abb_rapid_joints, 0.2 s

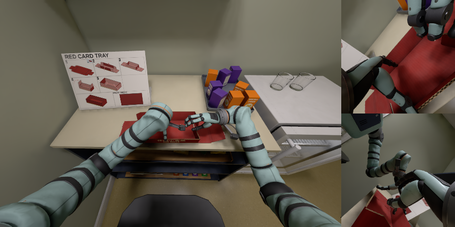R joints 26 24 -6 103 138 -95 -34, 412 -77 108, -8 76 -64, -6 64 76, 38, tips 13 14 104, 18 65 105, 3 65 105. L joints 45 13 -37 116 70 -148 113, 444 30 48, -9 0 -100, -100 0 9, 81, tips 14 32 88, 18 -90 104, 3 -137 74. Torso joints 234. Base. Head 1 42. Camera 146 1 505, 65 1 -76, 2 -100 0
T_ROB_R: MoveAbsJ [26.4,24.2,-5.6,102.7,138.1,-94.7,-34.0], vmax, fine, tool0;
T_ROB_R: g_MoveTo 38.0;
T_ROB_R: Set_thumb [12.7,14.3,104.4];
T_ROB_R: Set_index [17.6,64.6,105.1];
T_ROB_R: Set_middle [3.4,65.2,104.9];
T_ROB_L: MoveAbsJ [44.6,13.0,-37.2,115.6,70.2,-147.7,113.1], vmax, fine, tool0;
T_ROB_L: g_MoveTo 80.6;
T_ROB_L: Set_thumb [14.4,31.6,87.8];
T_ROB_L: Set_index [17.9,-90.0,103.9];
T_ROB_L: Set_middle [2.7,-136.9,74.1];
Set_torso [234.0];
Set_base [0.0,0.0,0.0];
Set_head [0.9,41.7];

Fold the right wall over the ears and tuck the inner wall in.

T_ROB_R: MoveAbsJ [28.1,30.1,-3.2,99.5,139.8,-97.0,-32.7], vmax, fine, tool0;
T_ROB_R: g_MoveTo 39.0;
T_ROB_R: Set_thumb [12.7,13.3,104.4];
T_ROB_R: Set_index [17.5,64.8,105.1];
T_ROB_R: Set_middle [3.4,64.5,105.0];
T_ROB_L: MoveAbsJ [44.5,13.3,-37.6,115.8,69.4,-146.9,112.8], vmax, fine, tool0;
T_ROB_L: Set_thumb [14.1,31.3,87.9];
T_ROB_L: Set_index [18.0,-92.0,102.9];
T_ROB_L: Set_middle [2.9,-137.0,73.5];
Set_base [0.1,-0.1,0.0];
